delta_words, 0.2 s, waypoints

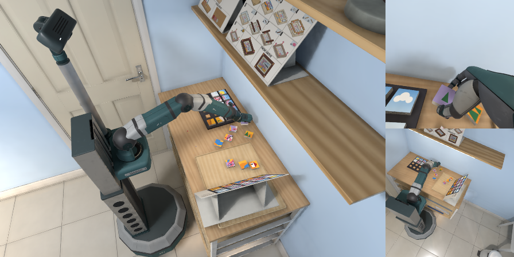R 286 1173 1053, 2 91 41, 100 0 -5, 29, tips 15 16 124, 16 77 125, 6 44 69. Base. Camera 1227, -4 76 65, 100 6 0

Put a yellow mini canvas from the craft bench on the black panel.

R left 24 up 8 away 30 ccw 2 close 15t501506499i501494499m500500497 B500500500
